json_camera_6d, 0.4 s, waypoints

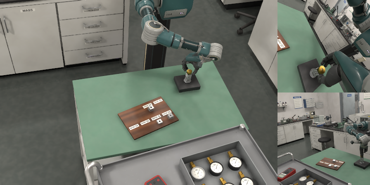R 276 -118 2032, -4 64 77, -76 -51 39, 34, tips 15 22 124, 24 71 125, 6 72 125, -10 40 66, -21 39 60. Base. Camera 2351, 5 -66 -75
{"arm": {"position": [0.276, -0.118, 2.032], "rotation": [-0.644, 0.568, -0.513, -0.764, -0.514, 0.390], "gripper": 0.034, "thumb": [0.015, 0.022, 0.124], "index": [0.024, 0.071, 0.125], "middle": [0.006, 0.072, 0.125], "ring": [-0.010, 0.040, 0.066], "little": [-0.021, 0.039, 0.060]}, "base": [0.000, 0.000, 0.000]}

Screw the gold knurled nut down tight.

{"arm": {"position": [0.275, -0.118, 2.030], "rotation": [-0.516, 0.634, -0.577, -0.855, -0.419, 0.304], "gripper": 0.035, "thumb": [0.015, 0.022, 0.124], "index": [0.023, 0.072, 0.126], "middle": [0.007, 0.072, 0.126], "ring": [-0.010, 0.040, 0.066], "little": [-0.021, 0.039, 0.060]}, "base": [0.000, 0.000, 0.000]}
